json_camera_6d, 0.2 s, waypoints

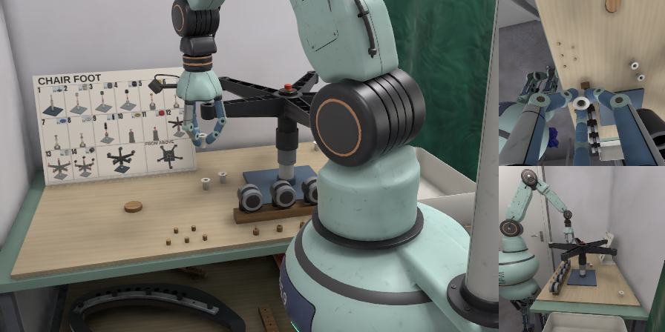R -103 -61 1021, 1 92 40, 46 -36 81, 13, tips 0 -15 146, 11 6 146, -13 7 146. Base. Camera 581, -2 -92 -40
{"arm": {"position": [-0.103, -0.061, 1.021], "rotation": [-0.887, -0.180, 0.425, 0.461, -0.358, 0.812], "gripper": 0.013, "thumb": [0.000, -0.015, 0.146], "index": [0.011, 0.006, 0.146], "middle": [-0.013, 0.007, 0.146]}, "base": [0.000, 0.000, 0.000]}

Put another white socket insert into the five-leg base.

{"arm": {"position": [-0.104, -0.110, 1.023], "rotation": [-0.887, -0.180, 0.425, 0.461, -0.358, 0.812], "gripper": 0.000, "thumb": [0.000, -0.010, 0.143], "index": [0.005, 0.002, 0.142], "middle": [-0.006, 0.003, 0.142]}, "base": [0.000, 0.000, 0.000]}
